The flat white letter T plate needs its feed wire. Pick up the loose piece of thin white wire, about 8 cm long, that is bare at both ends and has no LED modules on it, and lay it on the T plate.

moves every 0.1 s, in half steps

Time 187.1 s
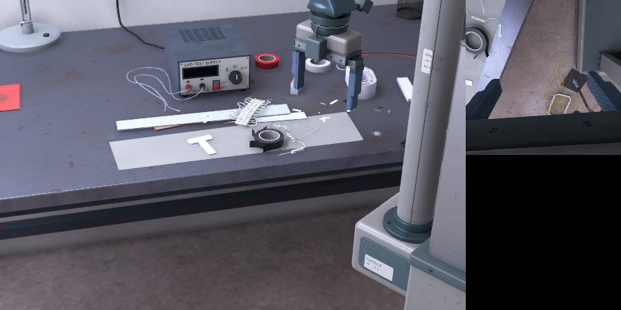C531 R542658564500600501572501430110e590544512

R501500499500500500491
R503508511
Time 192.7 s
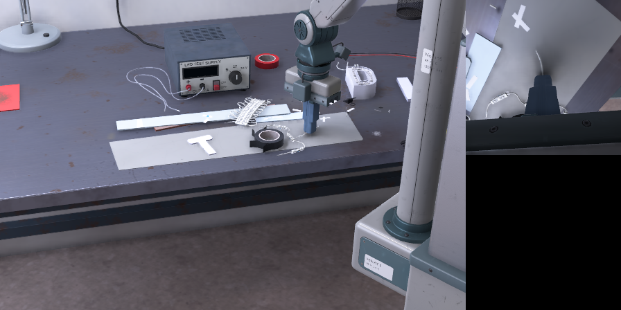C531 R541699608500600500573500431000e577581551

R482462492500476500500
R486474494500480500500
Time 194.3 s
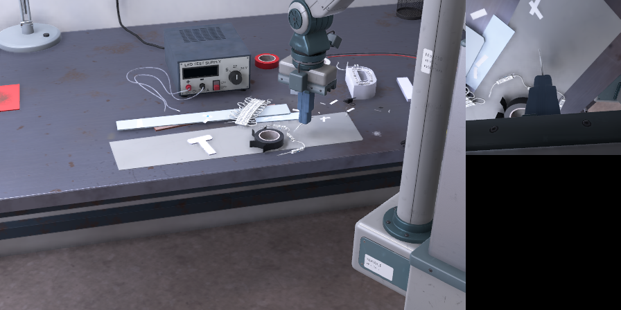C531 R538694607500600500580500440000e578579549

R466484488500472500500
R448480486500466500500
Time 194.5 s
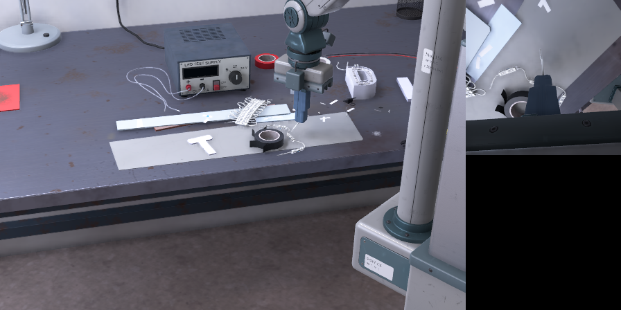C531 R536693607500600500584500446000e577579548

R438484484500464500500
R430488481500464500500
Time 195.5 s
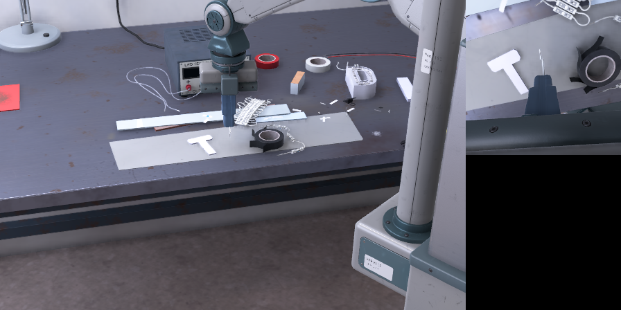C531 R497691597500600500599500511000e560595546

R448524483501464501500
R464524488500470500500
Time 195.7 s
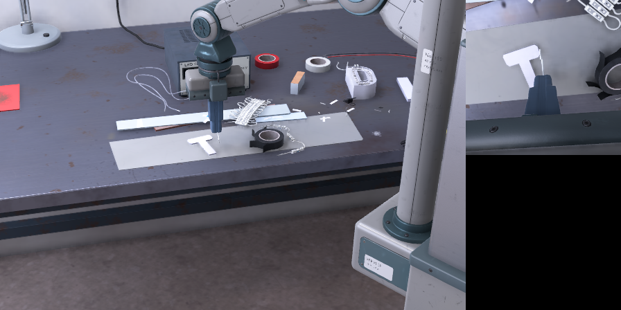C531 R491693596500600500597500524000e557600545

R478522491500476500500
R490514496500486500500
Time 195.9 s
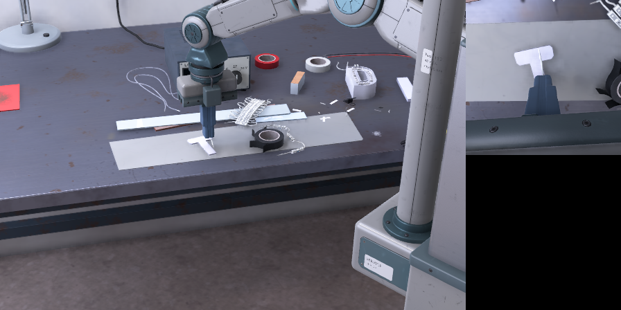C531 R488696595501600500594499533000e555604545

hold
hold
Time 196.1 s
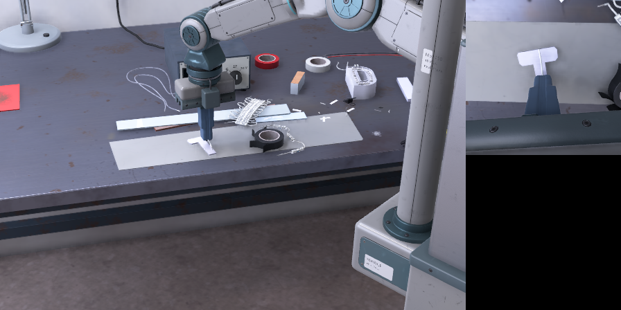C531 R487696595501600500594499535000e554605545

R503500497500500503500
hold
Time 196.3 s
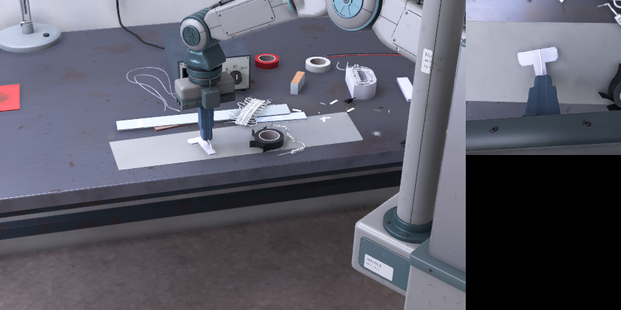C531 R487696595501600500594500535000e554605545

hold
hold
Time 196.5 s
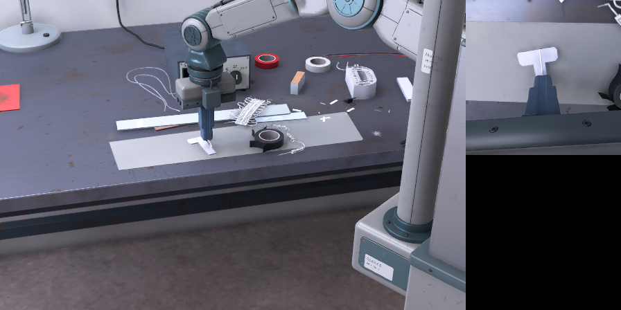C531 R487696595500600500594500535000e555605545

hold
hold
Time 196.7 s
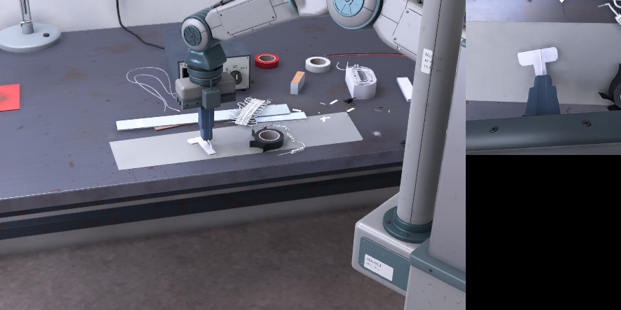C531 R487696595500600500594500535000e555605545

hold
R502506496501508499500
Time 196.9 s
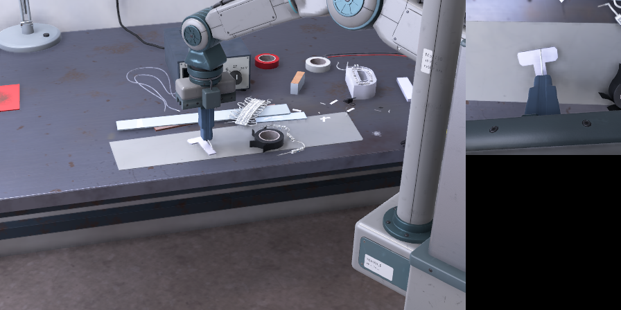C531 R487696595500600500594500535000e555605545

R502512496501516499500
R499514496500520500500
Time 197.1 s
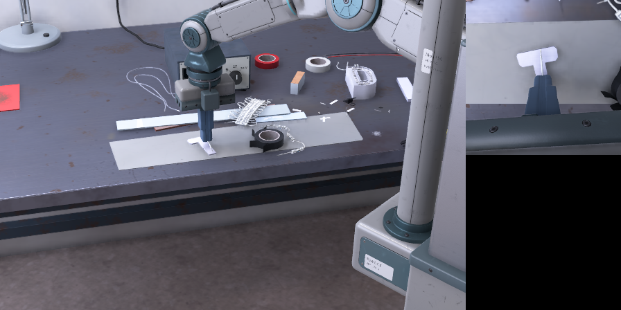C531 R487697595500600500595500530000e554605545

R500512497500518500500
R502510496500514500500
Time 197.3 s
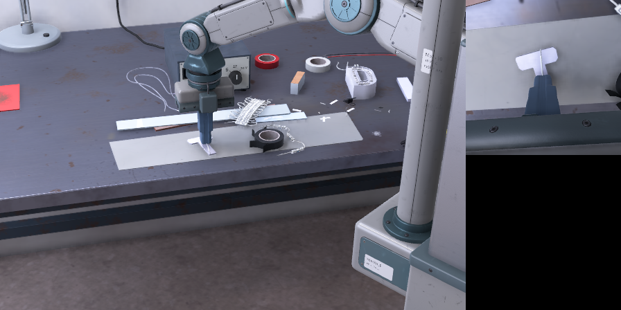C531 R487699595500600500597500524000e553607544

R502508496500508500510
R502504496500502500508
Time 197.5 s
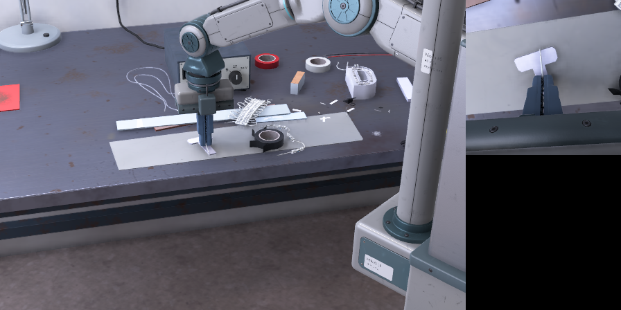C531 R487699595500600500598500520010e553607544

R503500497500500500503
R503490497
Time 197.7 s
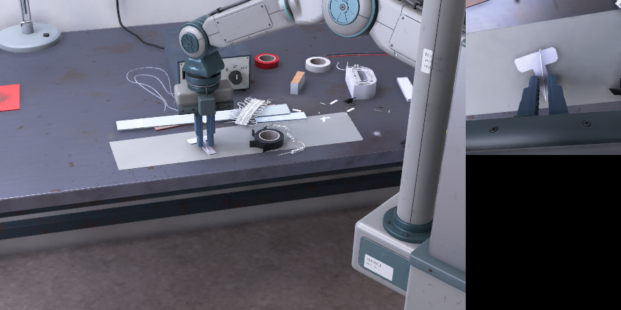C531 R486700595500600500598500520013e553607544

R503478497501500501517
R503462497
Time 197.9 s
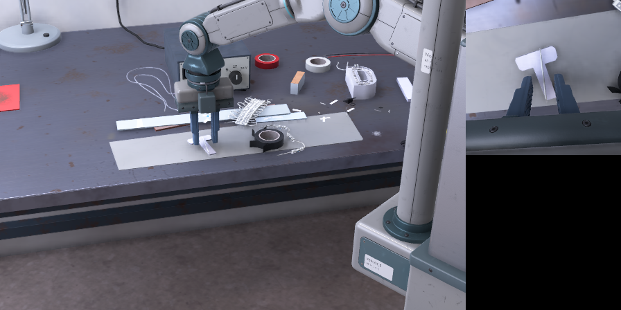C531 R486698595500600500598500520030e553606544

R503446497500500500525
R503432497
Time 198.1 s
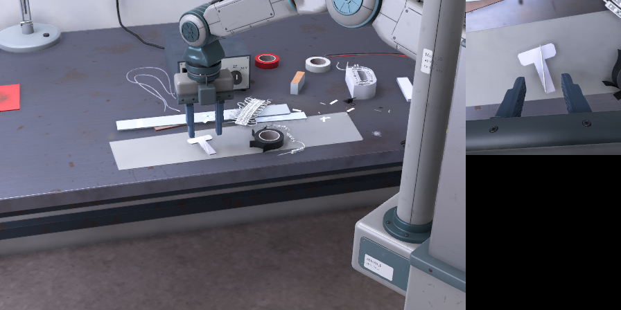C531 R487692595500600500598500520055e554602544

R503428497500500500515
R503442497
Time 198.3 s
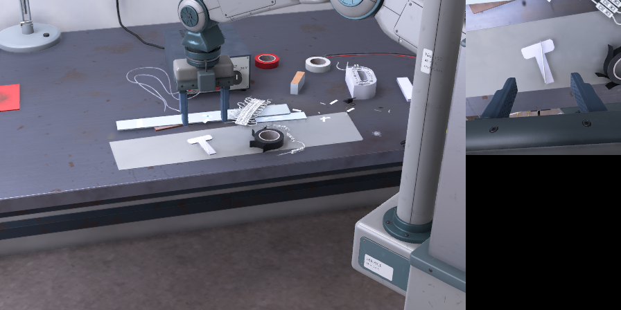C531 R486685595500600500598500520070e555598543

R503460497
R501482499
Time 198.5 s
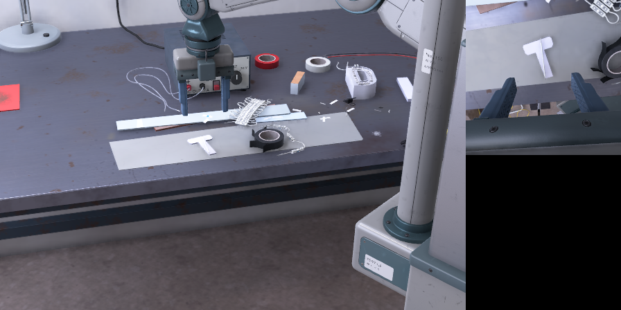C531 R487680595500600500598500520070e555596542

R503492497
hold
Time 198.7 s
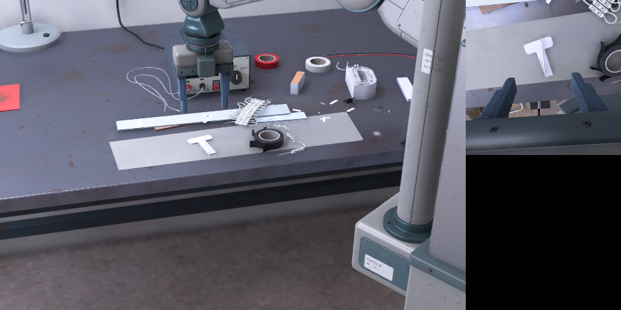C531 R486679595500600500598500520070e555596542

hold
R503502497
hold
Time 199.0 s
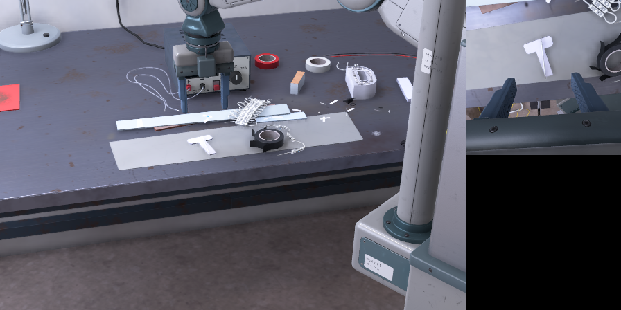C531 R486679595500600500598500520070e555596542

R503502497
hold
R504502496
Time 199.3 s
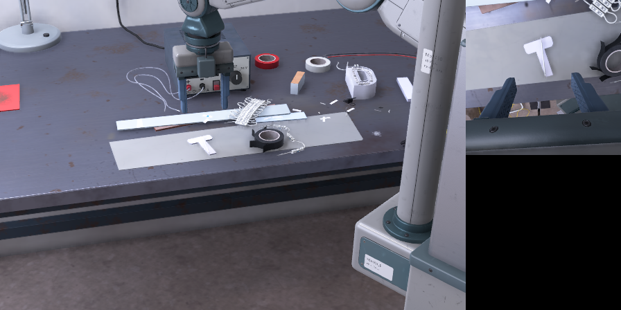C531 R486679595500600500598500520070e555596542

hold
hold
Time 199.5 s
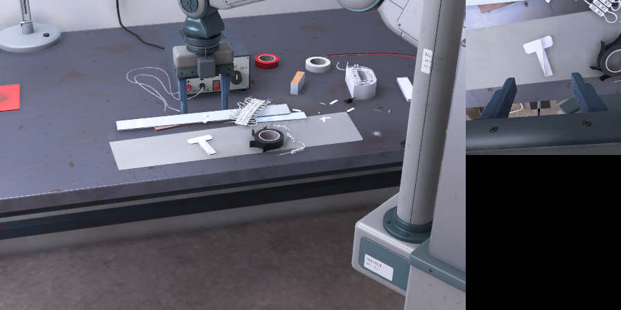C531 R487679594500600500598500520070e555596542

hold
hold
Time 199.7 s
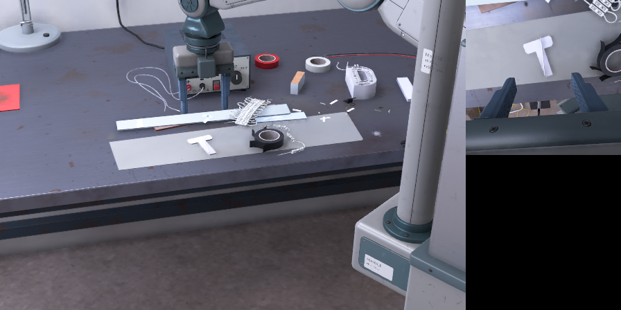C531 R487679594500600500598500520070e555596542

hold
hold
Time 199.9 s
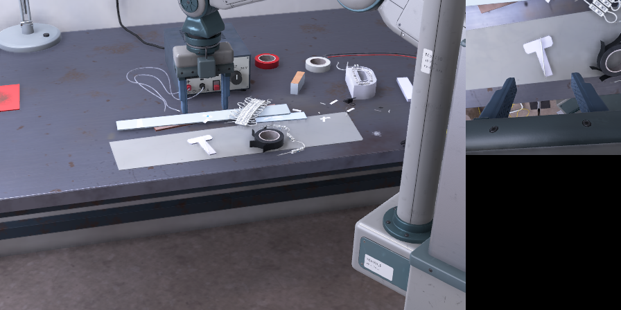C531 R487679594500600500598500520070e555596542

hold
hold
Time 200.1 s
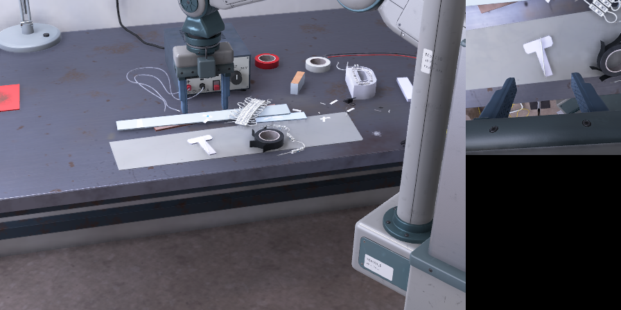C531 R487679594500600500598500520070e555596542

done
